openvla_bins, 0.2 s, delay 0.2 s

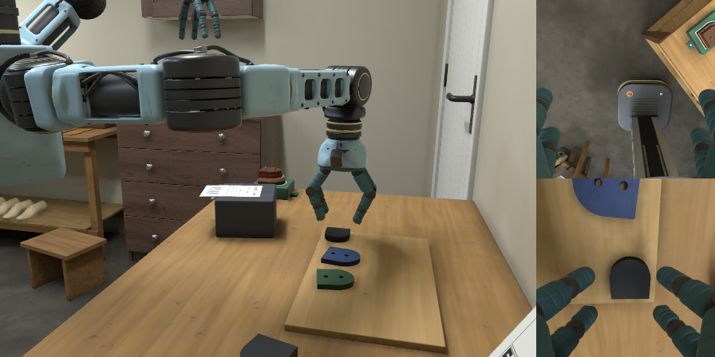R 129 59 851, 0 97 25, -96 -7 26, 48, tips 19 -32 131, 19 32 131, -19 32 131, -19 -33 131. L -179 -375 1235, 0 97 25, 57 21 -79, 112, tips 19 66 131, 19 -66 131, -19 -66 131, -19 66 131. Base. Camera 335, 0 -97 -25

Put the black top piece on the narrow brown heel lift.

127 127 129 128 128 128 111 128 128 128 128 128 128 128 128 128 128 128 128 128 128 128 128 128 128 255 128 128 128 128 128 128 128 128 128 128 128 128 128 128 128
